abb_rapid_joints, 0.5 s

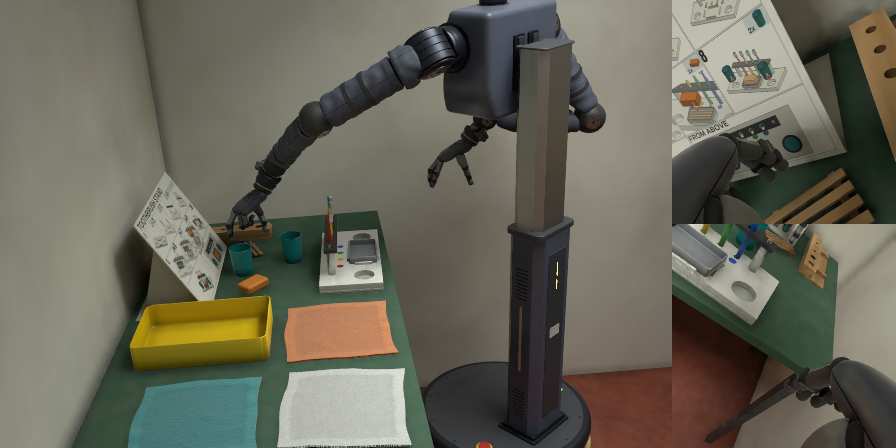R joints -21 29 -40 132 4 -60 4, 249 -59 141, 0 0 -100, 71 70 0, 96, tips 15 -12 123, 21 106 124, 4 106 125, -13 107 122, -28 104 102. L joints 55 40 -90 50 40 -60 109, 580 487 68, -1 0 -100, -29 -96 1, 88, tips 15 5 124, 24 -99 125, 6 -98 125, -10 -40 66, -21 -40 59. Torso joints 896. Base. Camera -1152 1571 906, 71 -59 -38, -66 -75 -7
T_ROB_R: MoveAbsJ [-21.0,29.3,-40.2,132.2,4.1,-60.4,4.4], vmax, fine, tool0;
T_ROB_R: g_MoveTo 96.0;
T_ROB_R: Set_thumb [15.0,-12.0,123.1];
T_ROB_R: Set_index [21.1,105.7,124.2];
T_ROB_R: Set_middle [4.0,106.3,125.3];
T_ROB_R: Set_ring [-12.5,106.7,121.6];
T_ROB_R: Set_little [-28.1,104.4,102.2];
T_ROB_L: MoveAbsJ [54.6,40.3,-90.3,49.9,40.0,-60.1,109.2], vmax, fine, tool0;
T_ROB_L: g_MoveTo 88.3;
T_ROB_L: Set_thumb [14.9,4.8,124.2];
T_ROB_L: Set_index [24.1,-98.8,125.1];
T_ROB_L: Set_middle [6.3,-98.2,125.3];
T_ROB_L: Set_ring [-9.6,-39.8,66.4];
T_ROB_L: Set_little [-21.4,-39.6,59.1];
Set_torso [896.0];
Set_base [0.0,0.0,0.0];

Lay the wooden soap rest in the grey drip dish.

T_ROB_L: MoveAbsJ [53.2,37.5,-89.8,43.0,40.4,-56.3,107.2], vmax, fine, tool0;
T_ROB_L: Set_thumb [15.0,4.5,124.4];
T_ROB_L: Set_middle [6.2,-99.0,125.3];
T_ROB_L: Set_ring [-9.7,-40.3,66.1];
T_ROB_L: Set_little [-21.2,-39.6,58.9];
Set_base [0.1,0.0,0.0];
